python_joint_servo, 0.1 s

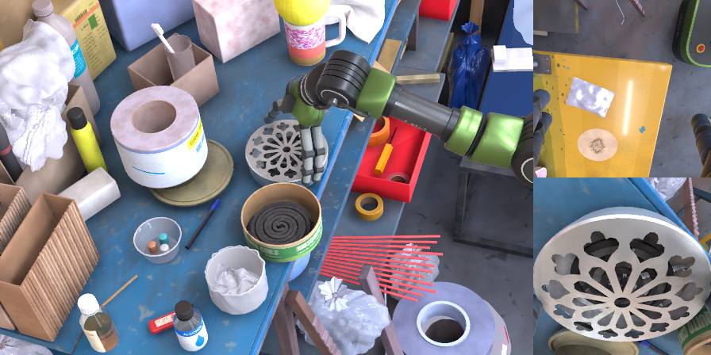R joints 2 67 41 163 63 49, 896 -249 1305, 28 20 -94, -73 68 -7, 126, tips 0 -83 140, 12 81 142, -12 82 142. L joints 0 39 37 0 -116 0, 601 221 944, 0 0 -100, -100 0 0, 126, tips 0 75 145, 12 -74 147, -12 -74 147. Torso joints 816. Camera 440 752 2527, 30 -58 -76, -94 -34 -11
right.servo_j([0.036, 1.165, 0.714, 2.847, 1.097, 0.858])
right.gripper.move(0.126)
right.move_thumb(0.000, -0.083, 0.140)
right.move_index(0.012, 0.081, 0.142)
right.move_middle(-0.012, 0.082, 0.142)
left.servo_j([0.000, 0.677, 0.648, 0.000, -2.022, 0.000])
left.gripper.move(0.126)
left.move_thumb(0.000, 0.075, 0.145)
left.move_index(0.012, -0.074, 0.147)
left.move_middle(-0.012, -0.074, 0.147)
torso.move(0.816)

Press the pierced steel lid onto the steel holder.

right.servo_j([0.034, 1.212, 0.622, 2.839, 1.090, 0.860])
right.move_thumb(0.000, -0.063, 0.148)
right.move_index(0.012, 0.066, 0.148)
right.move_middle(-0.012, 0.066, 0.148)
